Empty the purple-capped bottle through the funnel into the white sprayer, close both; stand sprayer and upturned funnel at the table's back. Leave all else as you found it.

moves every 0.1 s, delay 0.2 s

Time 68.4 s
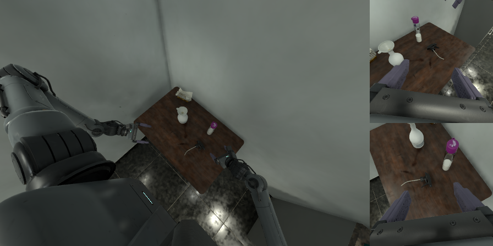C569 R553708279477580555590495544094e578635168 L441699305582557500490515402094e370584312

hold
B500505503
B500518511
B500534520
B501545526
B501547527
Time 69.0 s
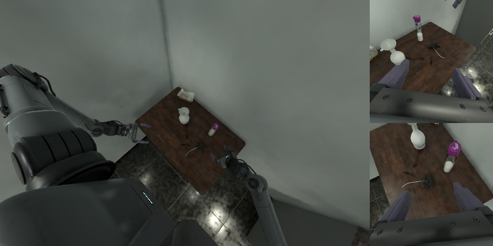C569 R552705283476580555589495545094e579632172 L440695307582557501491515401094e369580314

B501541524
B501529517
hold
hold
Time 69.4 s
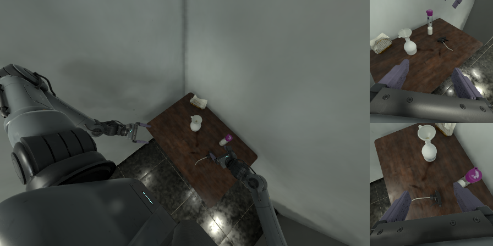C568 R550702286476580555589495545094e577629174 L439692310582557501491515402094e368577316

hold
hold
hold
hold
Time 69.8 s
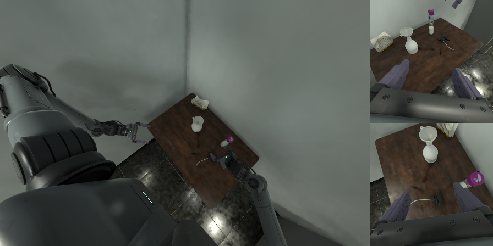C569 R556703282477580555590495544094e581631171 L444694308582557500490515402094e373579315

hold
hold
R500501500 L500501500
R500505500e500505500 L500505500e500505500
R500511500e500511500 L500511500e500511500
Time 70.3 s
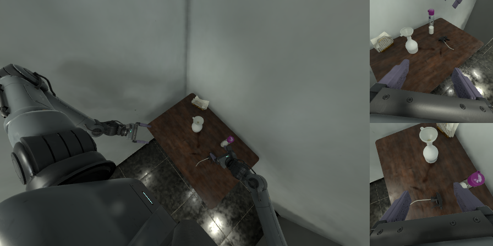C569 R556704282477580555590495544094e581631171 L444694308582557500490515402094e373579315

R500516500e500517500 L500516500e500516501
R500520500e500520500 L500520500e500520500
R500525500e499522500 L500525500e498525497
R500526500e499522501 L500526500e498526496
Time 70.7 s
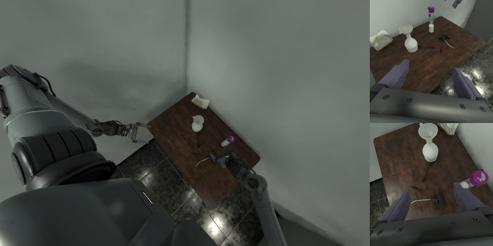C569 R554709278478580555590495544094e578636167 L443700304582557499489515402094e372585312

R500523500e500521500 L500523500e499522499
R500520500e500521500 L500520500e501520501
R500519500e500520499 L500520500e501519501
R499520499e500520500 L500520500e500520500
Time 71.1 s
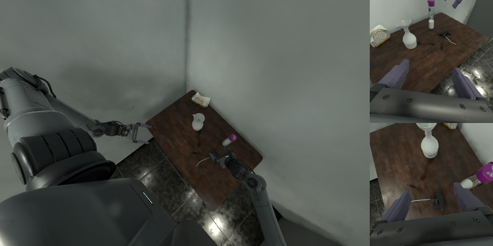C569 R555708277477580555590495544094e580634166 L443699302582557500490515402094e371584308

R500520500e500520500 L500519500e500519500
R500520500e500520500 L500520500e500520500
R500520500e500520500 L500521500e500521500
R500519500e500520500 L500519500e500519501
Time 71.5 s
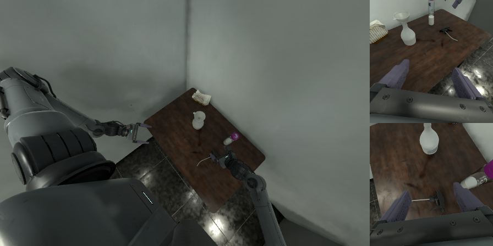C569 R553706278478580555590495543094e577632167 L443696304582557499489515402094e371581311

R500519500e500520500 L500519500e500519501
R500519500e500520500 L500519500e500519501
R500521500e500520500 L500520500e500520500
R500521500e500520500 L500521500e500520500
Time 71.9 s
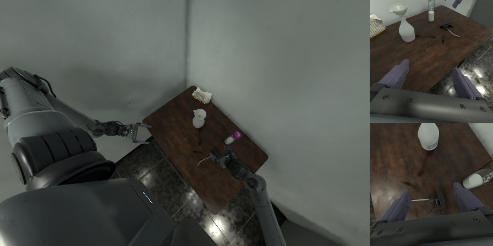C569 R554706280478580555590495543094e578632168 L443696306582557499489515402094e371581313

R500520500e500520500 L500521500e500521500
R500519500e500520500 L500519500e500519501
R500518500e501520500 L500518500e501518501
R500515500e502519499 L500515500e502515504
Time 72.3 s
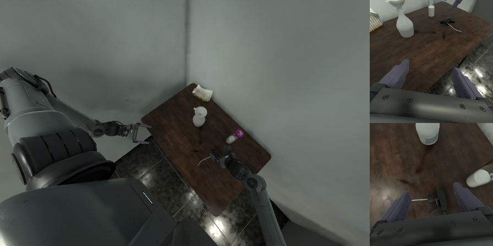C568 R553703278477580555590495544094e578629167 L442694304582557500489515402094e370579311

R500510500e501514499 L500510500e502511504
R500505500e500507500 L500505500e501505502
hold
hold
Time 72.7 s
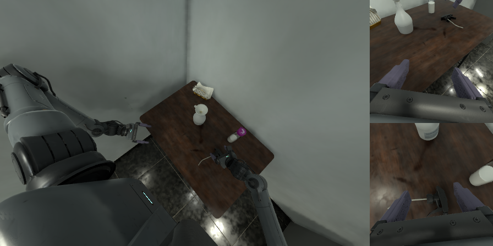C568 R555702282477580555589495545094e581630171 L444693307582557500490515402094e373578314

R500493501498509505490 L509497499491493498500
R500485501496519510500 L520494498481485496500
R500480501495524513500 L531492496472479494500
R499479501495527515500 L538490496466474493500
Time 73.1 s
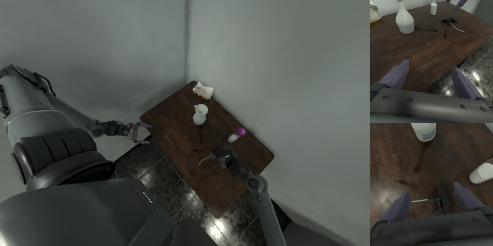C568 R555699282479580556595503532088e580630170 L448691306584554502501501400094e372579313

R499478501495528516500 L542488497463473492500
R499477501495529516500 L542489496462473492500
R499477500496528517500 L544490498461474491500
R499478500497528517500 L544491498460475490500
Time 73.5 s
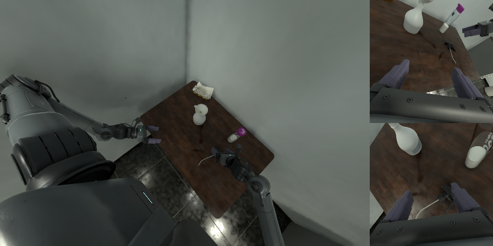C568 R554689283484580557596527489084e577632167 L466687305588547509535448422094e370587308

R499479499497528516500 L546492498460476489500
R499480500497528516500e487509499 L548495498460478489500
R499481500497528517500 L550497499460480488500
R499482500498528517500 L550500500461481488500
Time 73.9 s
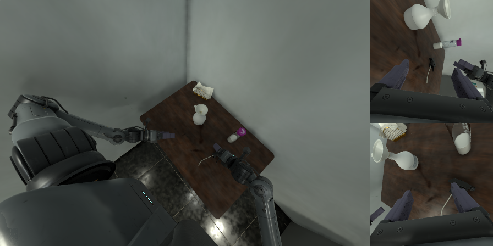C568 R554680282489579560573547451084e573635166 L486683304591539515541411482094e370602298

R500483500499528517500 L550502500463483489500
R500484500499528517500 L550504500465485490500
R500485502500528517500 L549506500468487490500
R500486502500528516500e480511504 L549508500470488491500
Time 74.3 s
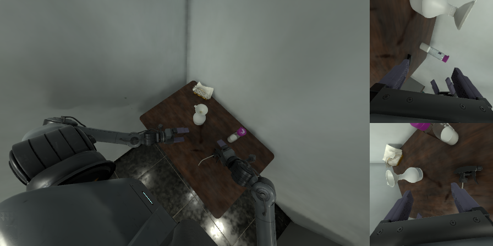C568 R554672282494579562532560427084e568639167 L508684304593532519522412543094e379622287

R500488501501528516500e478512504 L549509499471489491500
R500488502502529516500e478511503 L548510499473490492500
R500489501502528516500e477510504 L548511499475490493500
R501489502502528516500e475510505 L549511498476491493500
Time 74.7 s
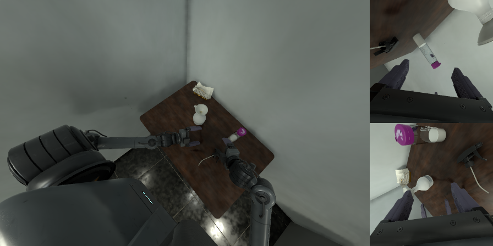C568 R554666283502577564483563424084e559644168 L530688304594528522500439579094e396638278

R502491501502528515500e472510505 L549511498477491493500
R501490501502528515500e471509505 L548511498477491494500
R501491500502528515500e470508506 L547511497478492495500
R501491500502527515500e472506506 L546511497479492496500
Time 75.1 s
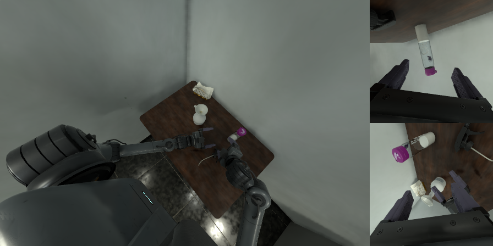C568 R554661284511577563439556443084e546648170 L552693303593526525483471594094e418648269

R501492499502524513500e478504506 L538509498483493496500
R501493499501519511500e486503505 L529507498487495497500
R500497500501510506500e493501503 L515505499493497499500
L504501500
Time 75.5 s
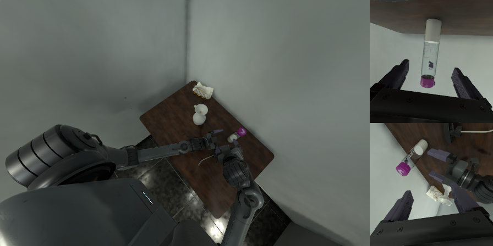C568 R555658283518578560413541472084e536650173 L569697302592527527472498596094e436650264

hold
hold
L508501503
L517503506
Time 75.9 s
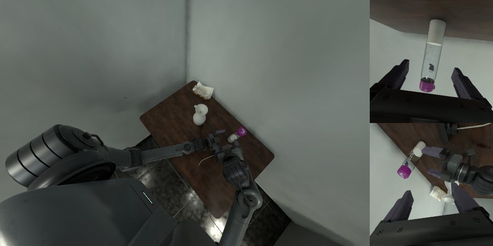C568 R555658283518578560412540474084e536650173 L570697302592527528471500596094e438650264

L523503507
L523504507500500500482
L524505507
L526506508
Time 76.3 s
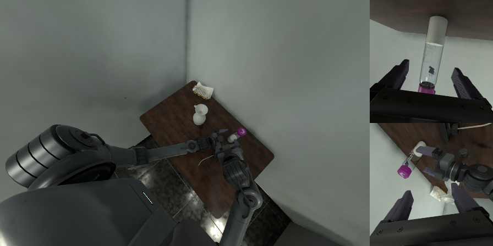C568 R555658283518578560412540474084e536650173 L579699305592527528471500596094e448650266

L526505507
L521504506
L511503504
L503501501
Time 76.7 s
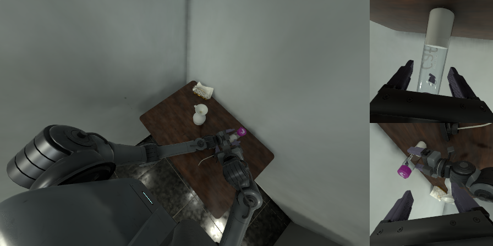C568 R555658283518578560412540474084e536650173 L590701308592527528471500596076e461646270

hold
L500500500500500500460
L500500500500500500460
L500500500500500500460
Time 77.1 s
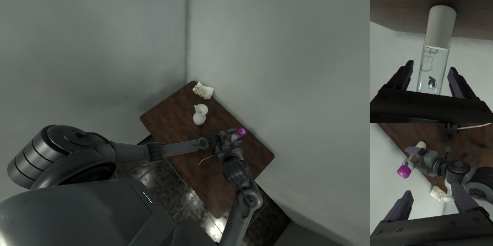C568 R555658283518578560412540474084e536650173 L591701308592527528471500596076e462646270

L499500500500500500460
L500500500500500500460
L500500500500500500490
L500500500500500500490
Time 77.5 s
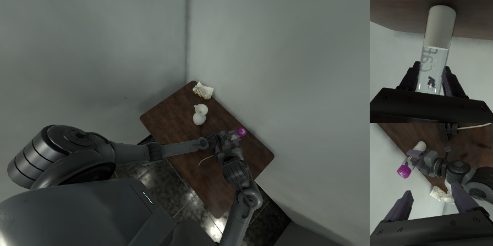C568 R555658283518578560412540474084e536650173 L591701308592527528471500596049e462646270

L500500500500500500490
hold
hold
hold
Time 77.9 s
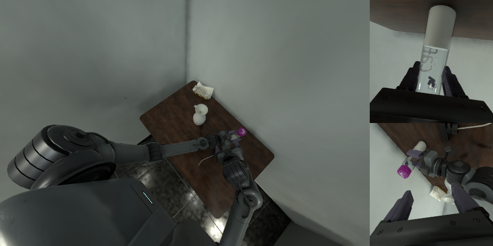C568 R555658283518578560412540474084e536650173 L591701308592527528471500596049e462646270

hold
R498495503502510507500 L500486500
R496491506505521514500 L498472502501499500500
R494488510508529520500 L491469508507497499500
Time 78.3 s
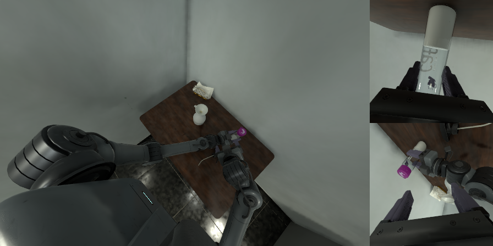C568 R555657284518578560409537479084e535650174 L591699308592527528471500596049e461646270

R494486511509534524500 L484471514513494498500
R492485512510535527500 L478472516515493497500
R491485512510535528500 L475474516515493496500
R492485512510535528500 L473476516516493494500
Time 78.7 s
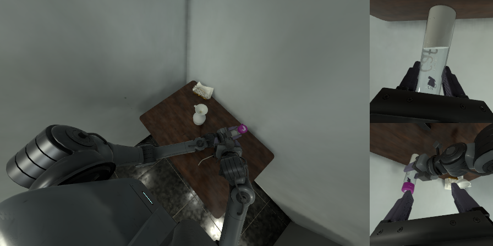C568 R552651288520577560404502529084e537650176 L584686313590521538464486592049e451649268

R492485513511535527500 L473476515515493493500
R492486514510534528500 L472476514514493493500
R492486514510534529500 L472476513513493493500
R491486515511534529500 L470477512513493492500
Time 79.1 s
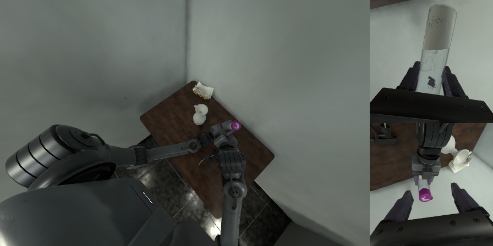C568 R548645294520576561440460569084e541649182 L572675319586503550453470583049e442650266

R492486515510534529500 L471476511513494491500
R493487515510533529500 L472476510512495491500
R492488515509530527500 L471477510511496492500
R494490511507524522500 L474480508509496493500
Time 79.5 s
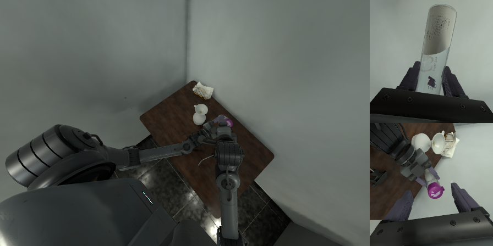C568 R544639301518575563504435576084e545646191 L559665324581482557441461571049e434650265

R495493508505517516500 L481484505507497494500
R498497504503509508500 L490491503
L497497501502500499500
R501499500500500500500
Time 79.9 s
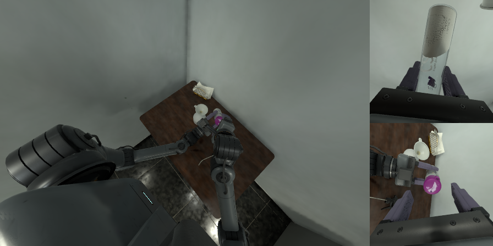C568 R542636304516575565540435565084e546645195 L550658327576470557436459565049e428650265

L501500500
R500500500
hold
hold
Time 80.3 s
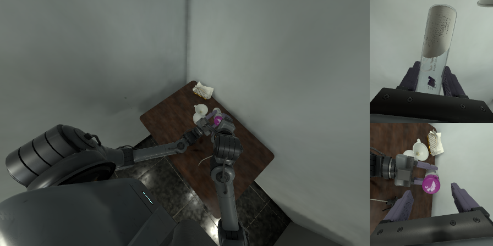C568 R542635304516575565540435564084e545645195 L550658327576470557436459564049e428650265

R501507505501500499500
R502514510501499497482
R503517513
R504517515
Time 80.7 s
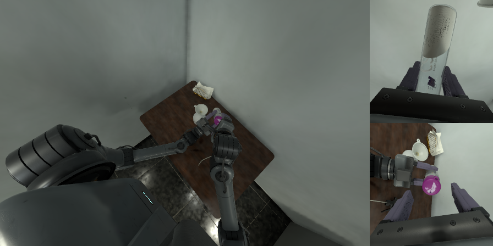C568 R543639306518574565539434564084e546645195 L550658327576470557436459564049e428650265

R504517516
R504516514
R502509508
hold
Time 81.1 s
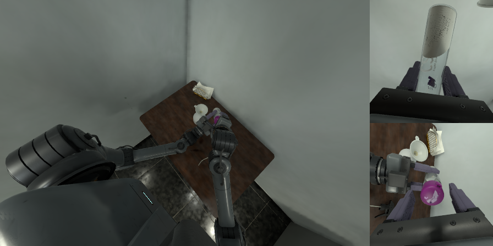C568 R544646313518574565538434564066e541646197 L550658327576470557436459564049e428650265

R500500500
R500500500500500500460
R500500500500500500460
R500500500500500500460
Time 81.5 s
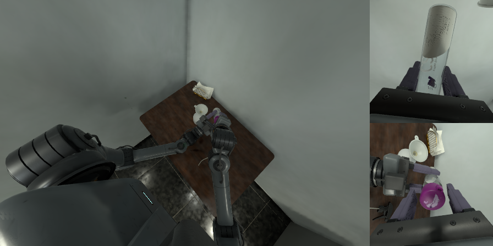C568 R544647314518574565538434564052e541646197 L550658327576470557436459564049e428650265

R500501499500500500490
R500501499500500500490
R500501499500500500490
hold
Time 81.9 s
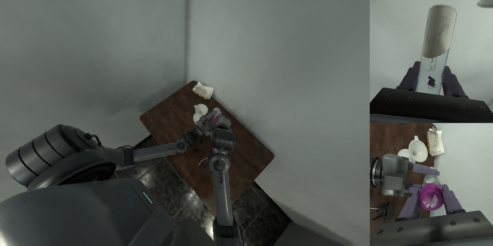C568 R544647314518573566538433564047e541646197 L550658327577469557436458564049e428650265

R500500500
hold
hold
hold
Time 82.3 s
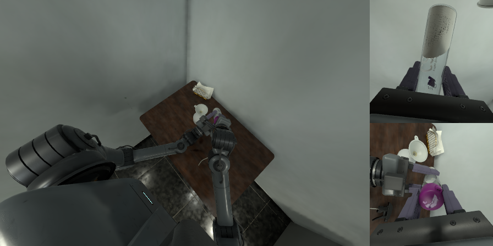C568 R544647314518573566538433564047e541646197 L550658327576469557436458564049e428650265

R500500499497491492500 L501499501500502502500
R500500499495480482500 L501500500501504504500
R501501499492469472500 L501501500501507506500
R500501499490462465500 L501501499501508507500
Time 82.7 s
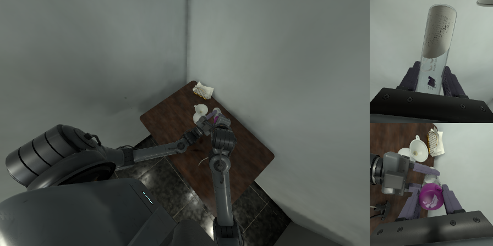C568 R544646314518573566524432569047e541646196 L550658327577469556436458564049e428650265

R500500500489459463500 L501500500502508507500
R500500500490461464500 L501500500502506506500
R500500500490462465500e517494504 L501501499501505505500
R501500499490462465500 L501501499501505505500
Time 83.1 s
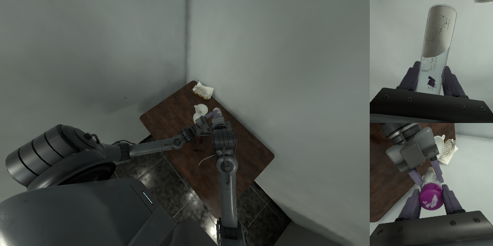C568 R544646314517573566448450569047e545645196 L550658327585476547447451570049e422648272

R501499500491463465500 L501500500502504505500
R500499501491463465500 L500500500502504506500
R500499500490463465500 L500501499502504506500
R499499501491463465500 L500500499502504506500
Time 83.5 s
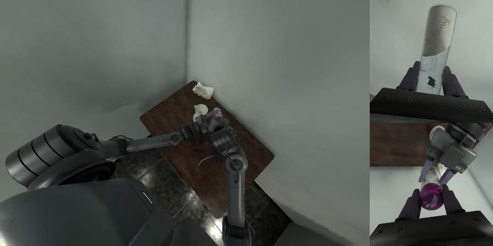C568 R544647313517574566404498527047e550643199 L551659326590481540456447573049e418647278

R500499501491462465500 L501500499502504506500
R500499501491462465500 L502501499502504506500
R500499501491463465500e532479514 L501500499501504506500
R499498501491462465500 L501500499501504506500
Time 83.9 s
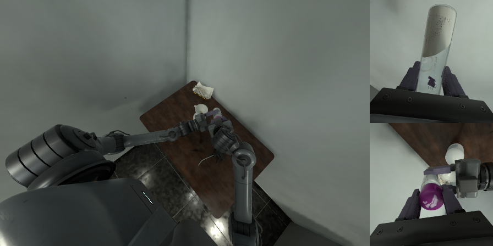C568 R545647313517574565417547468047e557639203 L551659326594486532466443574049e415644283

R499498501492462465500 L502500499502505506500
R499499501492462465500 L502500499502505507500
R499499500491462465500 L502501498501504506500
R498499501491462465500 L501500499501504506500
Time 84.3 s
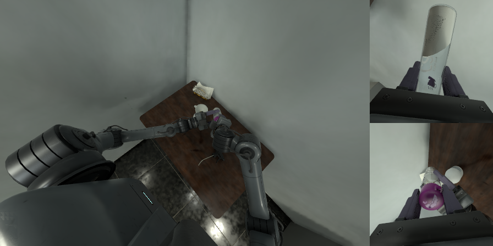C568 R545647313517574565481567429047e572627209 L551659326597493524476438575049e413642289

R498499501492462466500 L501500499501504506500
R499499501492462466500 L502500499501504506500
R499500500491462466500 L502501498501505506500
R498500500491462466500 L501500499501505506500
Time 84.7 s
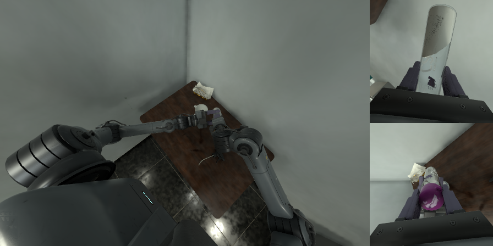C568 R545646313518574565555547432047e584612213 L551660325598499517486436575049e411639294

R497499501491462466500 L501499500501505505500
R498499500491461466500 L501499500501504505500
R498500500491461466500 L501500500501504505500
R499500500490462466500 L501500499501505505500
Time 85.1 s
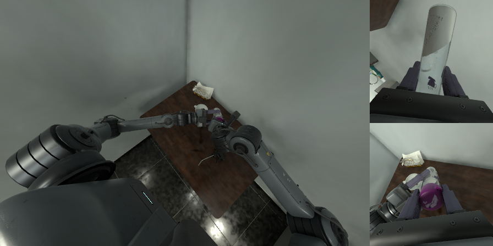C568 R545646313518573565597498475047e590598217 L551660325599506510497434575049e410636299

R499500500490462466500 L501500500501505505500
R499500501490462466500 L501499500501505505500
R499500500490461466500 L501500499501505505500
R499500500490461466500 L500500500502504505500
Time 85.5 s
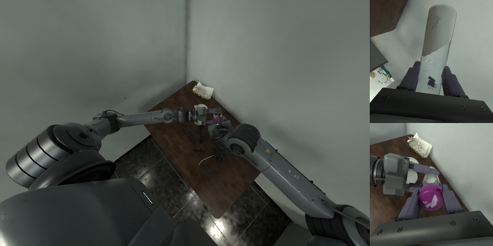C568 R544646313518573566580450533047e592585222 L551660325599513502508433574049e410633304

R500500500490462466500 L501500500502504505500
R500500500490462466500 L501500499502505505500
R500500500490462466500 L500500500502505505500
R500500500490463467500 L500500500502505505500
